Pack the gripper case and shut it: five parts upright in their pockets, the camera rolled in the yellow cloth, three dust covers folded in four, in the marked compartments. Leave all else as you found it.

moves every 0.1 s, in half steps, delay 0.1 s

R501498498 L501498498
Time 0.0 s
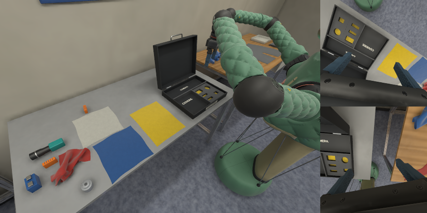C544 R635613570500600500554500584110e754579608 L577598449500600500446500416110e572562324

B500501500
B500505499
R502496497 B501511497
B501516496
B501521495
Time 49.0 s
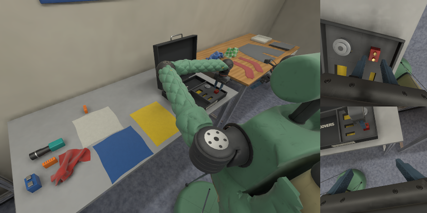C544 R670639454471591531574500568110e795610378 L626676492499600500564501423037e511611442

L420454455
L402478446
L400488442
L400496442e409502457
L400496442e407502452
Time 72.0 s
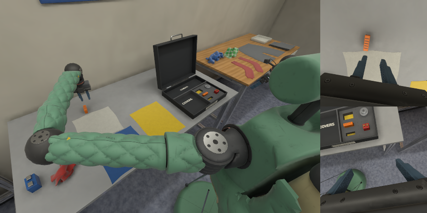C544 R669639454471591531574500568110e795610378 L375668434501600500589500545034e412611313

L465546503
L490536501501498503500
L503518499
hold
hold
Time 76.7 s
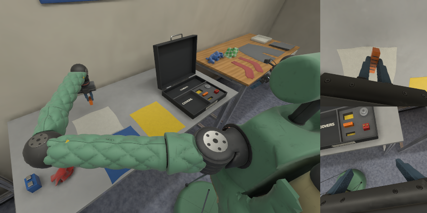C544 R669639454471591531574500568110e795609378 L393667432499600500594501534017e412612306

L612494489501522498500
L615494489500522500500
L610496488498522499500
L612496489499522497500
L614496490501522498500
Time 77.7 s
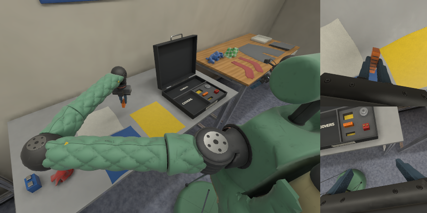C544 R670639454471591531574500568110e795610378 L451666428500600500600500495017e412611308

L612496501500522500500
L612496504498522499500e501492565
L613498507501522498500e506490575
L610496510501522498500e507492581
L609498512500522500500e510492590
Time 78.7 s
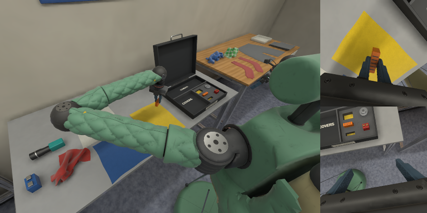C544 R670639454471591531574500568110e795610378 L508666434500600500591500459017e417608350

L607498527500512500500
L606498528501514498500
L604500532501514498500
L602500533500514500500e561496616
L600500537500512500500e567496613
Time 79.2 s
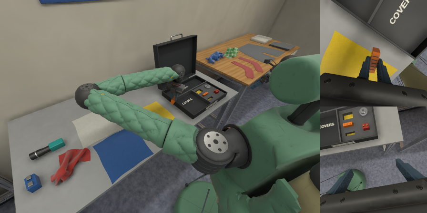C544 R670639454471591531574500568110e795610378 L533666441500600500586500449017e427606373

L599500538501512498500e569494602
Re495506508 L597504537501514498500
L600498541501514498500
L599496543503512499500
L598504540501512498500
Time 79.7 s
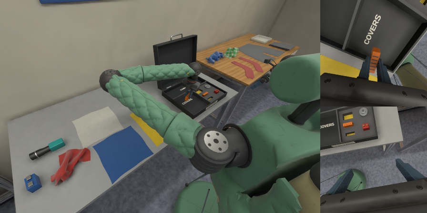C544 R670639455471591531574500568110e795610378 L560667452500600500580500439017e445603400

L597500542501514498500
L597500542500514500500
L598500540502512501500
L600500541503512499500
L598500540501514498500e596506562
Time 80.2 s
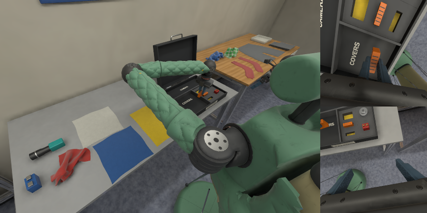C544 R670639454471591531574500568110e795610378 L586668463500600500572500431017e468605421

L596504539501514498500e600506558
Re497498508 L579518532501510498500e583514545
L560534525501508498500
L531544515
L511550505
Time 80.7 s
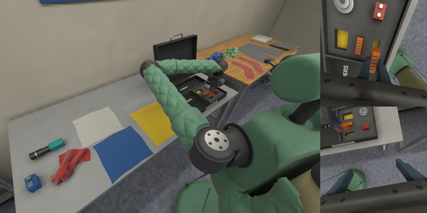C544 R670639455471591531574500568110e795609378 L609672473500600500564500423017e489607433

L503538499
L499528497
hold
L498502496
hold
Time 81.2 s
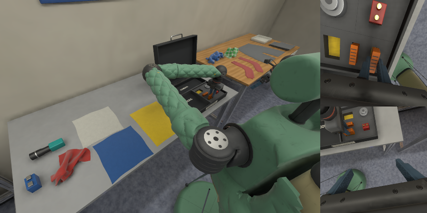C544 R670639454471591531574500568110e795609378 L611682474500600500564500423017e491613434

hold
L498498499
hold
L497498498
L495498497
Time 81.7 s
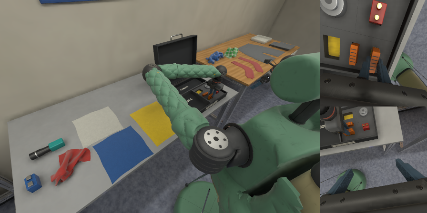C544 R670639454471591531574500568110e795609378 L611682474500600500564500423017e491613434

hold
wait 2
L499498497
L499500497
L499504497
L498508499
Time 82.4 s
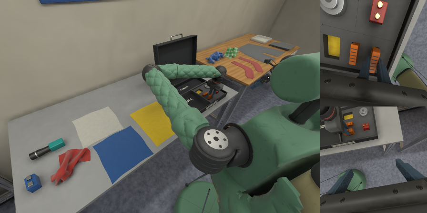C544 R670639454471591531574500568110e795609378 L611683474500600500564500423017e491613434

L498512499
L498514496
L498512496
L498510499
L498506499
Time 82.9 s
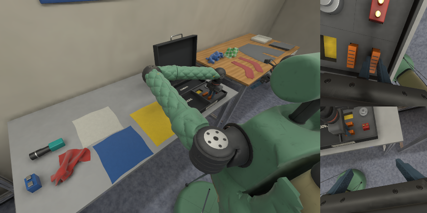C544 R670639454471591531574500568110e795609378 L610687474501600500564500423017e491616434

L499504497
hold
hold
L499500497500500500511
hold
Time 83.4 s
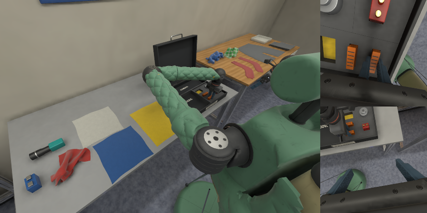C544 R670639454471591531574500568110e795609378 L611687474500600500564500423017e491616434

hold
hold
hold
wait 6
L498496496
hold
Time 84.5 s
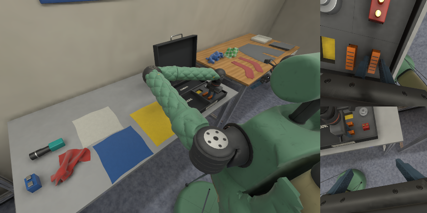C544 R670639454471591531574500568110e795609378 L611688474500600500564500423028e491616434

hold
hold
L499474497
L498450496
L484422492
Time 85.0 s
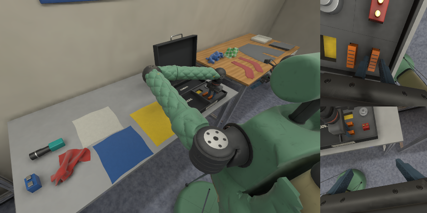C544 R670639454471591531574500568110e795609378 L610683473500600500564500423028e491613434

L468410484500498500500
L439428470500490500500
L412456455500482500503
L397482450500480500500e409488446
L395490448500482500504
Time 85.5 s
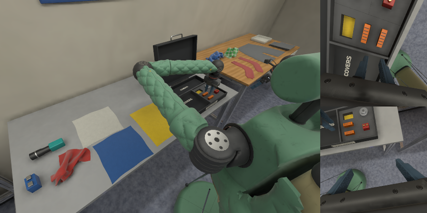C544 R670639454471591531573500568110e795609378 L596669466500600501570500429028e479606428

L398494448500482500500
L398496448497482501500
L396496447497482501500
L396496447499484502503e415502421
L393496447500482500500e418502413
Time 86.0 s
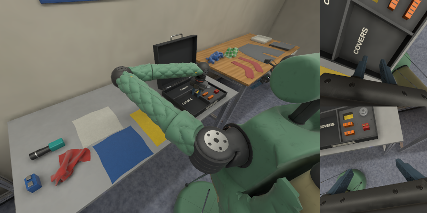C544 R670639454471591531574500568110e795609378 L566668452500600500582500442035e449605404

L393496447500482500500e420502407
Re496506509 L396498447499482502500e428506405
L399492451499482502503e434504404
L395494448500482500500e436510394
L396492447500484500500e441506390
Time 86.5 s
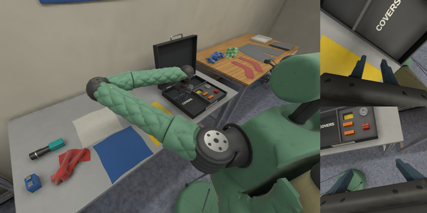C544 R670639454471591531574500568110e795609378 L542667440500600500589500455038e433606383

L397498445500484500500e447508387
L396494444500482500503e452506380
L398494443498482499500e459510380
L400496442497482501500e464510379
L400498442499482502500e469512375
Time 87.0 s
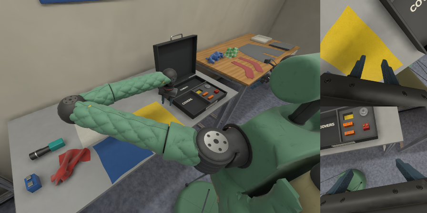C544 R670639454471591531574500568110e795610378 L512666425501600500596500472041e416607343

L400498442500482500503e479512374
L401496440500482500500
L400496437499482502500
L404496438499482502500
L404496438500482500500
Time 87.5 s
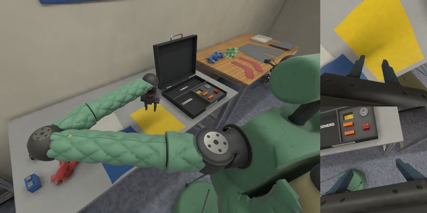C544 R670639454471591531574500568110e795610378 L486666409500600500599500487044e412611307

L403498437500482500500
L406498436499482502503
L405498433499482502500
L406496432500482500500
L408496433500484500500e531516398
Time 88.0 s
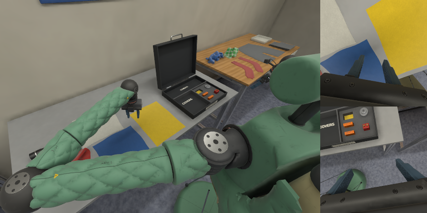C544 R670639454471591531574500568110e795610378 L461666392501600500600499504047e417614274

L406498432499482502500e532520399
L409498431499482502500e534518408
L408496428499482502500e537512414
L411498428499482502503e537508421
L413498429500482500500e538510427
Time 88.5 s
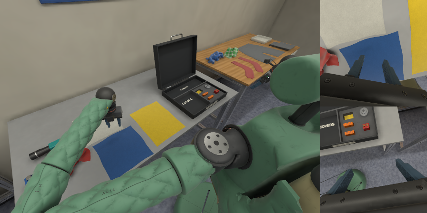C544 R669639454471591531574500568110e795610378 L436666374500600500598500520047e427619249

L412498426500482500500e539512432
L415498428501484503503e538510439
L414500427499484502500e534506448
L412498426499482502500e534504448
L414498427500482500500e531500456
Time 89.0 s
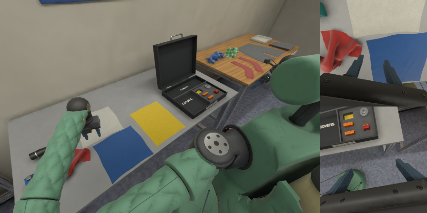C544 R669639454471591531574500568110e795610378 L413666355500600500593500536051e437621232

L415498425500482500500e528506464
L415496425499482502500e525504469
L415498425499482502503e521504475
L413498424499482502500e519502479
L413498424501484503500e515502484
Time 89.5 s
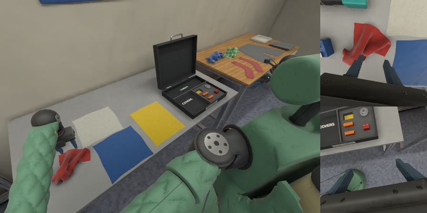C544 R669639454471591531574500568110e795609378 L390666336501600500586499550054e444622223

L413496424501482503500e511494486
L415498425499482502500e509500489
L415496425499482502500e502498497
Re498496503 L415498428500484500500e500494500
L420512432500484500500e500500500
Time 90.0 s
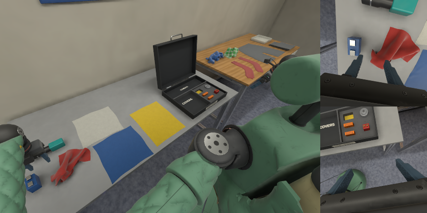C544 R669640454471591531574500568110e794610379 L366667316501600500577499563054e447622220

L433518445501486503500e498500503
L459534464e499506502
L485532486e499506502
L501518498e499504502
hold
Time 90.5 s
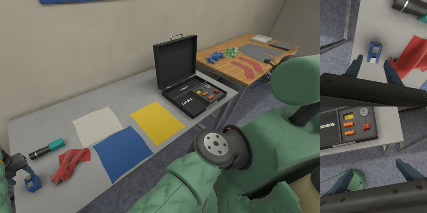C544 R669639454471591531574500568110e795610378 L356674308500600500573500568054e447623220

L503496499
hold
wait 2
L503496499
L504496501
hold
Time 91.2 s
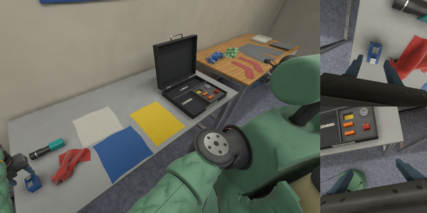C544 R669639454471591531574500568110e795609378 L357674309500600500573500568054e447623220

hold
hold
L503502499500498500500
L503508499
L503520499
L502528497
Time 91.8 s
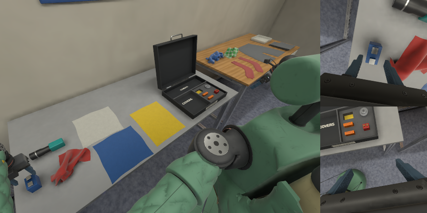C544 R669639454471591531574500568110e795609378 L357677309500600500573500569054e447623220

L502536497e499506502
L504538498e498510503
L503536499500500500500e498508503
L503532499e498506503
L503524499e498506503
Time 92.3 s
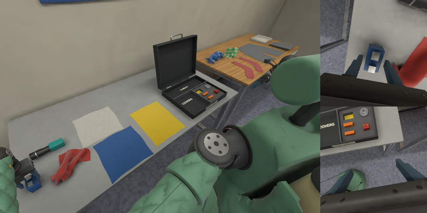C544 R669639454471591531574500568110e795610378 L357687309500600500573500569054e447625221

L503512499
L503504499
hold
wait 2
L501496498500500500493
hold
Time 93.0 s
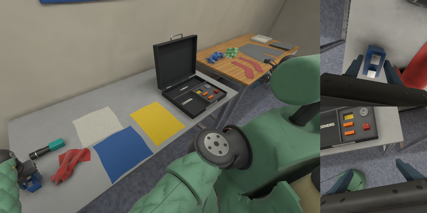C544 R669639454471591531574500568110e795609378 L357689309500600500573500569054e447625221

hold
L503496499500500500493
hold
L503496499500500500493
hold
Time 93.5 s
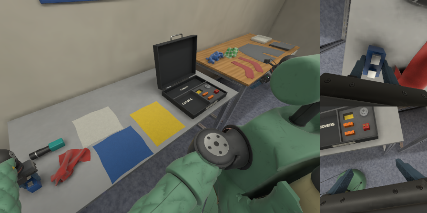C544 R669639454471591531574500568110e795609378 L357689309500600500573500569040e447625221

L501496498500500500493
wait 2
L504474498
L504448498e501496498
L508416503e501494498
L515398510e496484502
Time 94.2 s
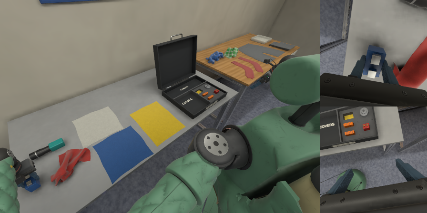C544 R669639454471591531574500568110e795610378 L357683309500600500573500569039e447624220

L540406531500506500500e496482502
L565434550500514500500e500494500
L582464565500518500500e500500500
L588484569500518500500e494496506
L592496572501518498500e493502507
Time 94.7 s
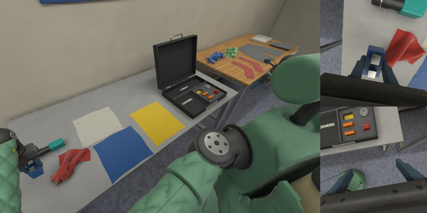C544 R669639454471591531574500568110e795610378 L371666320500600500579501561039e447622220

L592494572501518498500e489504514
L593492573500518500500e486496515
L593498570500518500500e481498521
L593496570501518498500e478500526
L593492573501518498500e473498535
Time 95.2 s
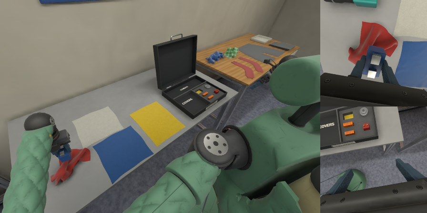C544 R669639454471591531574500568110e795610378 L392666337499600499587501549039e444622223

L593496573500518500500e470494535
L593494573500518500500e465496546
L592494572501516498500e464496548
L592494572501516498500e461490553
L593496570500518500500e458490561
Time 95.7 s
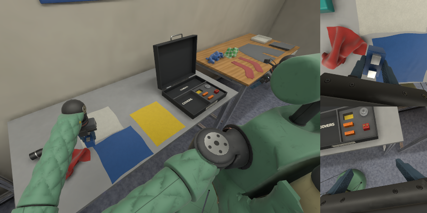C544 R669639454471591531574500568110e795609378 L416666356500600500594500535039e437621233

L593494573500520500500e455494573
L592494572501518498500e455490576
L590496571501516498500e455488583
L595496571500518500500e453486591
L592494572500518500500e454488599
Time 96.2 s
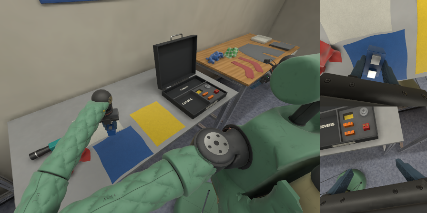C544 R669639454471591531574500568110e795609378 L440666375500600500598500519039e426619250

L595496571500518500500
L590492571503518499500
L591494569501518498500
L589496568501518498500
L592496572500518500500
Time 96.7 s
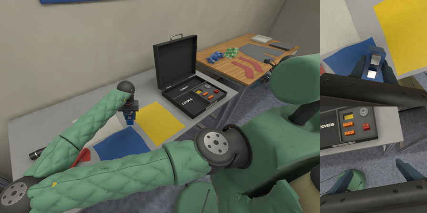C544 R669639454471591531574500568110e795610378 L464666394500600500600500503039e416615277

L590496571502518501500
L592496572500518500500
Re497498505 L593496570501518498500e495482643
L590496571501518498500e504480641
L588496569502518501500e511480641
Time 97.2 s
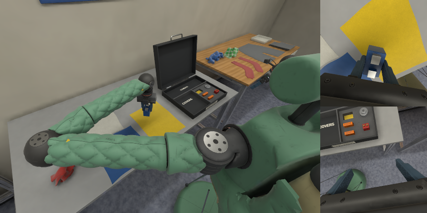C544 R669639454471591531574500568110e795610378 L490666415500600500599500485039e412610320

L589496568502518501500
L591496569500518500500
L589498568501518498500
L590498571501518498500
L588498569501518498500e546492628
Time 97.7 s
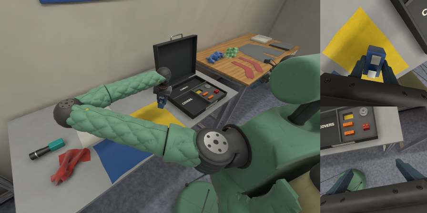C544 R670639454471591531574500568110e795610378 L511666432500600500595500470039e417607349

L588498567500518500500e552490625
L590498571502518501500e560492625
L588498569502518501500e564500618
L590498571501518498500e567498610
L588498569501518498500
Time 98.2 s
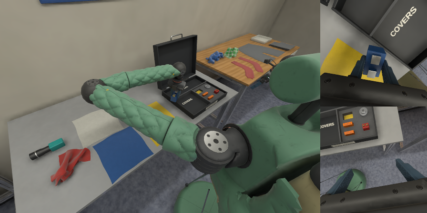C544 R670639454471591531574500568110e795610378 L535667451499600500589501455039e431605380

L587498568501518498500
L587498568501518498500
L587498568503520499500
L588498569502520501500e588500588
L588498569502518501500e593498584
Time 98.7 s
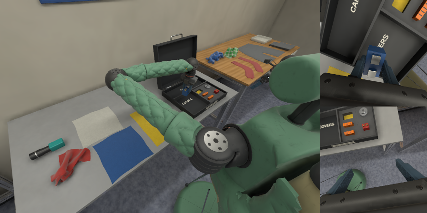C544 R670639454471591531574500568110e795610378 L559668470500600500580500440039e450605405

Re497492508 L588498569501518498500e591506576
L587496571501518498500e593510573
L582500568503518499500e597508568
L575514561503516499500
L563526550503514499500
